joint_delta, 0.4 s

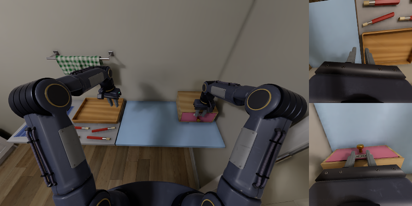R joints 4 40 -2 79 -22 61 5, 547 -280 880, -1 0 -100, 0 100 0, 33. L joints -2 36 -5 73 -17 71 -7, 556 267 952, 0 -1 -100, 18 98 -1, 26. Torso joints 467. Base. Camera 54 2 1483, 70 2 -71, 3 -100 0

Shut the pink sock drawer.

R492466498542498491510500 L500499500501500500500500 B500500500
